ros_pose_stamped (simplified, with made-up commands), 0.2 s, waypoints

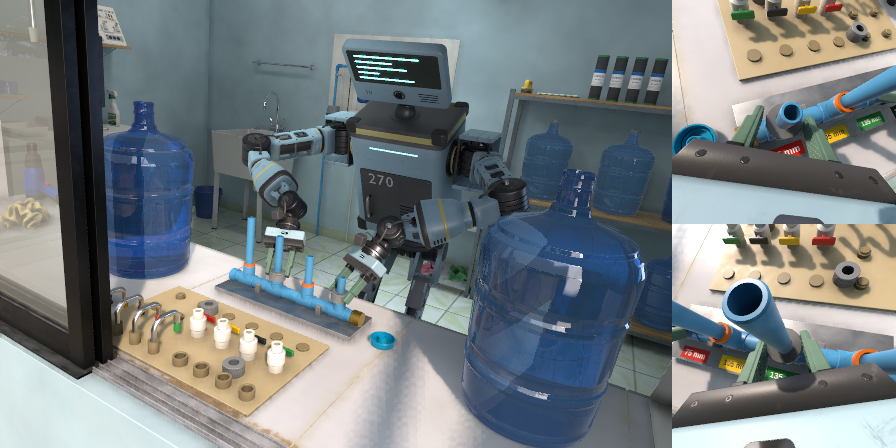R 609 -104 89, 62 27 -74, 39 -92 0, 44. L 608 96 87, 59 -32 -74, -47 -88 0, 55. Base. Camera 1599 604 608, -84 -46 -29, -50 86 10
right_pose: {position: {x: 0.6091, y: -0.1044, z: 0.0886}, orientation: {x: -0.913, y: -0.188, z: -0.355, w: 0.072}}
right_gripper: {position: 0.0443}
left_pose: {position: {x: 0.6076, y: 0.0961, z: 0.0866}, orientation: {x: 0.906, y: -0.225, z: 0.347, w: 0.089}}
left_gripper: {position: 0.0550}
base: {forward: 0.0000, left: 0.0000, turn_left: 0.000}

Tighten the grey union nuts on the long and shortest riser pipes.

right_pose: {position: {x: 0.6092, y: -0.1054, z: 0.0886}, orientation: {x: -0.913, y: -0.188, z: -0.356, w: 0.072}}
right_gripper: {position: 0.0563}
left_pose: {position: {x: 0.6076, y: 0.0959, z: 0.0866}, orientation: {x: 0.906, y: -0.225, z: 0.347, w: 0.088}}
